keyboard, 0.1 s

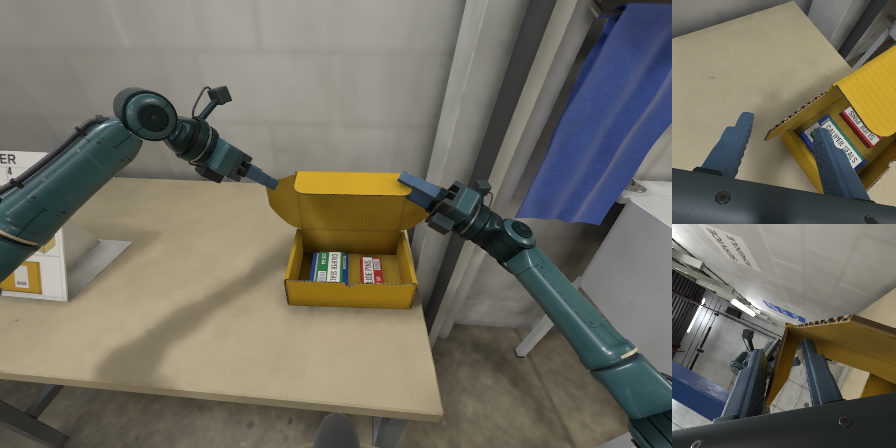R 127 245 452, -84 -30 45, 3 80 60, 31. L -145 244 477, 53 70 48, 67 0 -74, 55. Base. Head 0 37. Camera 468, 0 60 80, 100 0 0

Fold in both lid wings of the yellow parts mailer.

R> s1 k1 z11
